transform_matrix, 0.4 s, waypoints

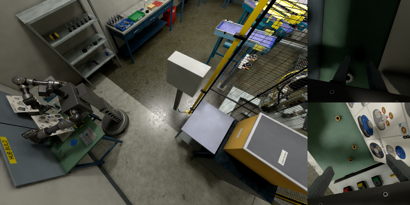R 428 -179 1059, 0 0 -100, 100 6 0, 110. L 636 91 912, 1 0 -100, -96 -28 -1, 35. Base. Camera -513 1044 2245, -18 -40 -90, -83 56 -9
right matrix: -0.065 0.998 -0.002 0.428 0.998 0.065 -0.003 -0.179 -0.002 -0.002 -1.000 1.059; gripper: 0.110
left matrix: 0.276 -0.961 0.005 0.636 -0.961 -0.276 0.001 0.091 0.001 -0.005 -1.000 0.912; gripper: 0.035
base: 0.000 0.000 0.000

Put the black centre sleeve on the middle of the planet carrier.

right matrix: -0.065 0.998 -0.002 0.428 0.998 0.065 -0.003 -0.180 -0.003 -0.003 -1.000 1.060
left matrix: 0.267 -0.964 0.001 0.636 -0.964 -0.267 0.001 0.090 -0.001 -0.001 -1.000 0.883
